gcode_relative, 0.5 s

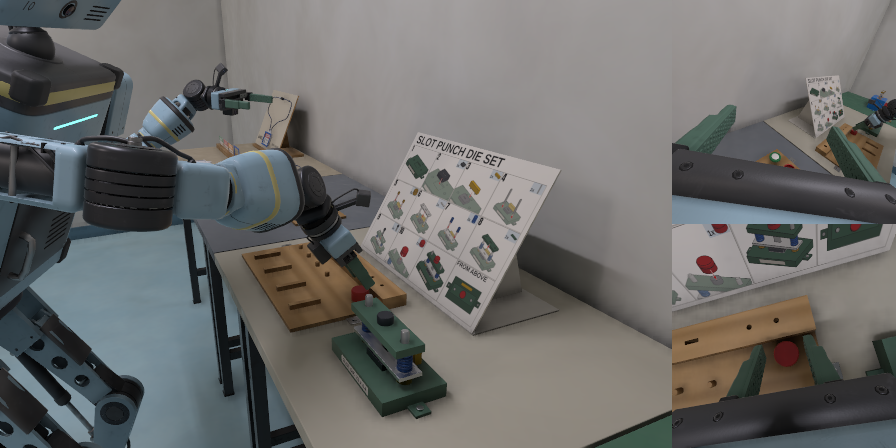R 664 -82 856, 51 18 -84, 34 -94 0, 46. L 421 553 1109, 89 -44 -7, -44 -90 -4, 110. Camera 596 -922 1260, 3 94 -34, 100 -4 -2

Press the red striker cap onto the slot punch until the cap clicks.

T1 G91 G1 X-0.3 Y1.3 Z-9.0 A-0.1 B0.6 C-0.1 S46.3
